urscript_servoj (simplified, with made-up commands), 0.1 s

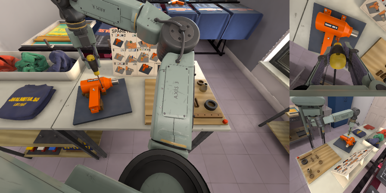R joints -3 116 -80 83 -65 101 38, 570 404 236, 1 1 -100, 80 -60 0, 30. Torso joints 611. Base. Head 20 50. Camera 227 26 536, 60 22 -77, 34 -94 0
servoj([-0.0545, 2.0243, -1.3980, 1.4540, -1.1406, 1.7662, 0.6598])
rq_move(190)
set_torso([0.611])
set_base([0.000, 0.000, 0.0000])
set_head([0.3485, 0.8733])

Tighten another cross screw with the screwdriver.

servoj([-0.0519, 2.0307, -1.4152, 1.4568, -1.1372, 1.7564, 1.1675])
rq_move(209)
set_torso([0.610])
set_base([0.000, 0.000, -0.0001])
